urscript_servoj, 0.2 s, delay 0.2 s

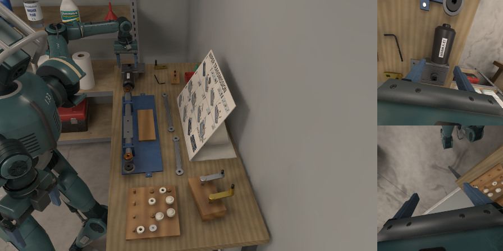R joints 114 63 -81 119 -64 111 -118, 339 -261 257, 0 0 -100, 0 100 0, 110. L joints 81 137 -86 88 97 -88 68, 23 694 101, 0 -1 -100, -89 -46 0, 69. Torso joints 369. Base. Camera 795 -545 928, -25 72 -65, 93 36 4
servoj([1.9887, 1.0996, -1.4065, 2.0805, -1.1175, 1.9367, -2.0596]) # right
rq_move(0) # right
servoj([1.4148, 2.3854, -1.5079, 1.5286, 1.6951, -1.5374, 1.1889]) # left
rq_move(95) # left
set_torso([0.369])
set_base([0.000, 0.000, 0.0000])

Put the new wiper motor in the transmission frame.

servoj([1.4268, 2.3832, -1.5423, 1.5191, 1.6805, -1.5032, 1.2127]) # left
